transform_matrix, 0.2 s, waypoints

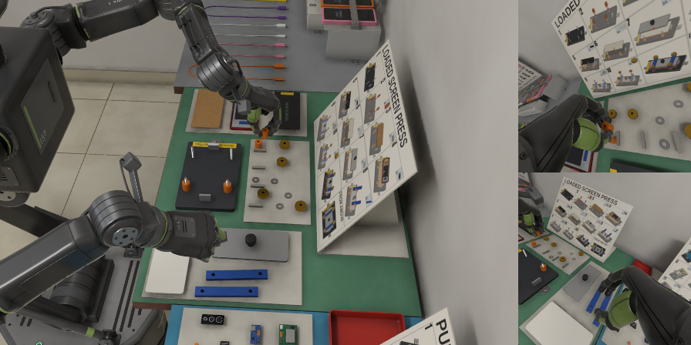R 466 -297 153, -7 33 -94, 98 20 0, 29, tips 15 25 124, 24 69 126, 6 69 125, -10 40 66, -21 39 59. L 571 83 81, 1 0 -100, -88 -48 -1, 9, tips 16 -36 124, 24 -61 125, 6 -59 125, -10 -41 57, -22 -41 51. Base. Camera 607 -860 934, -3 69 -73, 100 6 1
right matrix: -0.185 0.980 -0.068 0.466 0.924 0.197 0.327 -0.297 0.334 -0.002 -0.942 0.153; gripper: 0.029; thumb: 0.015 0.025 0.124; index: 0.024 0.069 0.126; middle: 0.006 0.069 0.125; ring: -0.010 0.040 0.066; little: -0.021 0.039 0.059
left matrix: 0.480 -0.877 0.008 0.571 -0.877 -0.480 0.005 0.083 0.000 -0.009 -1.000 0.081; gripper: 0.009; thumb: 0.016 -0.036 0.124; index: 0.024 -0.061 0.125; middle: 0.006 -0.059 0.125; ring: -0.010 -0.041 0.057; little: -0.022 -0.041 0.051
base: 0.000 0.000 0.000

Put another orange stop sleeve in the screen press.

right matrix: -0.175 0.982 -0.068 0.466 0.929 0.188 0.318 -0.298 0.325 -0.007 -0.946 0.153; gripper: 0.030; index: 0.024 0.070 0.126; middle: 0.006 0.070 0.125; ring: -0.010 0.040 0.067
left matrix: 0.473 -0.881 -0.003 0.461 -0.881 -0.473 0.005 0.065 -0.006 0.000 -1.000 0.080; gripper: 0.000; thumb: 0.017 -0.046 0.121; index: 0.022 -0.055 0.124; middle: 0.006 -0.055 0.123; ring: -0.011 -0.042 0.056; little: -0.021 -0.041 0.052
base: 0.000 0.000 0.001
